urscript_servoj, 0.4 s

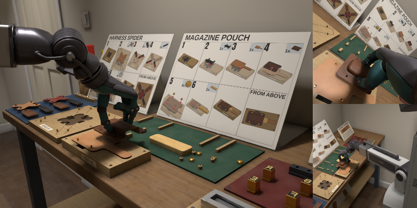R joints 16 83 75 18 -49 -30, 690 -120 65, 1 1 -100, 99 11 1, 38, tips 15 18 122, 24 71 123, 7 71 123, -7 29 64, -17 31 57. Torso joints 638. Base. Camera 385 -740 306, 54 80 -28, 82 -57 -6
servoj([0.2732, 1.4470, 0.075, 0.3110, -0.8559, -0.5159])
rq_move(151)
set_thumb([0.015, 0.018, 0.122])
set_index([0.024, 0.071, 0.123])
set_middle([0.007, 0.071, 0.123])
set_ring([-0.007, 0.029, 0.064])
set_little([-0.017, 0.031, 0.057])
set_torso([0.638])
set_base([0.000, 0.000, 0.0000])

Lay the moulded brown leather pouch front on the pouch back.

servoj([0.2255, 1.4133, 0.025, 0.2881, -0.8180, -0.4684])
rq_move(191)
set_thumb([0.016, 0.035, 0.118])
set_index([0.023, 0.062, 0.121])
set_middle([0.006, 0.062, 0.120])
set_ring([-0.008, 0.029, 0.062])
set_little([-0.017, 0.031, 0.058])
set_base([0.000, 0.000, -0.0001])
